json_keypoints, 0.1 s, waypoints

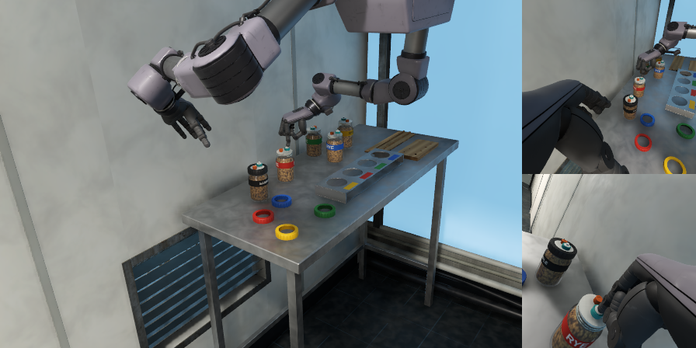R 458 -134 139, 15 26 -96, 62 73 29, 0, tips 21 44 80, 20 48 125, 5 43 74, -11 40 66, -27 37 59. L 353 330 321, -32 -38 -87, -77 64 0, 96, tips 15 12 123, 26 -105 124, 5 -106 125, -16 -106 122, -40 -102 103. Base. Camera -522 1059 687, 63 -67 -39, -75 -66 -7
{"right": {"points": [440.6, -165.0, 254.1, 452.0, -141.4, 136.5, 464.5, -126.9, 142.4], "thumb": [20.9, 44.2, 80.3], "index": [20.4, 47.5, 124.6], "middle": [5.0, 43.4, 74.3], "ring": [-11.3, 39.6, 66.4], "little": [-27.0, 37.4, 59.2]}, "left": {"points": [391.6, 375.7, 424.8, 308.6, 367.2, 320.9, 397.5, 292.7, 320.7], "thumb": [15.1, 12.0, 123.1], "index": [25.9, -105.4, 124.4], "middle": [5.0, -106.2, 125.3], "ring": [-16.1, -106.3, 121.7], "little": [-39.7, -102.0, 103.2]}, "base": [0.0, 0.0, 0.000]}

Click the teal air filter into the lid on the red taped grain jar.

{"right": {"points": [433.4, -162.7, 237.2, 442.8, -140.6, 119.2, 455.4, -126.0, 124.6], "thumb": [21.2, 45.1, 80.5], "index": [20.4, 49.6, 125.2], "middle": [5.0, 43.3, 74.2], "ring": [-11.1, 39.0, 67.0], "little": [-26.9, 37.4, 59.2]}, "left": {"points": [389.7, 376.4, 424.9, 306.5, 368.1, 321.1, 395.5, 293.6, 320.7], "thumb": [15.0, 11.9, 123.1]}, "base": [0.0, -0.4, 0.000]}
